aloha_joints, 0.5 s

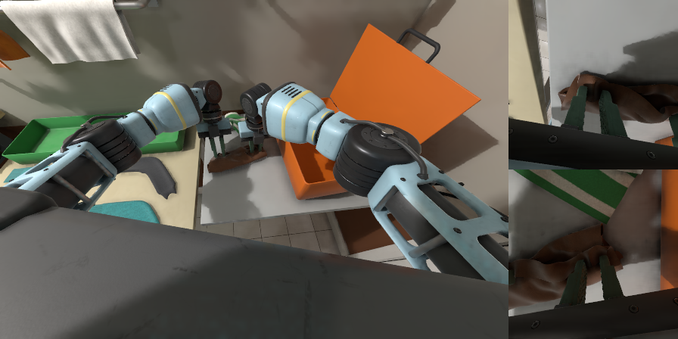R joints 104 -12 -95 39 84 -79 32, 585 72 815, 2 1 -100, 35 -94 0, 19. L joints 93 23 -71 53 89 -104 49, 546 203 808, -45 -16 -88, 34 -94 0, 19. Torso joints 414. Base. Head 9 57. Camera 178 11 1307, 53 9 -84, 16 -99 0
[1.616, 0.400, -1.239, 0.933, 1.549, -1.810, 0.862, 0.17, 1.819, -0.216, -1.655, 0.682, 1.464, -1.372, 0.556, 0.17, 0.414, 0.000, 0.000, 0.000, 0.162, 0.999]

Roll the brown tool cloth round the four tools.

[1.646, 0.440, -1.228, 0.998, 1.542, -1.837, 0.853, 0.22, 1.877, -0.182, -1.672, 0.768, 1.506, -1.389, 0.551, 0.26, 0.415, 0.000, 0.000, 0.000, 0.161, 0.999]
